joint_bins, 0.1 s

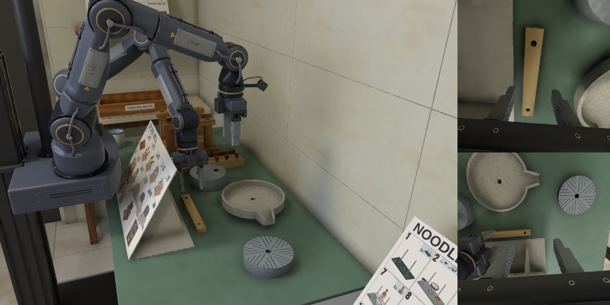R joints 12 21 5 89 -23 68 1, 471 -332 322, 0 0 -100, 0 -100 0, 59. L joints -34 70 9 88 -31 30 155, 392 -171 93, 0 -22 -98, 100 0 0, 54. Torso joints 584. Base. Camera 114 -1280 726, 32 86 -41, 94 -34 1

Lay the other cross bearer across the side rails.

128 128 128 128 128 128 128 137 127 136 128 122 129 125 128 124 128 128 128 128
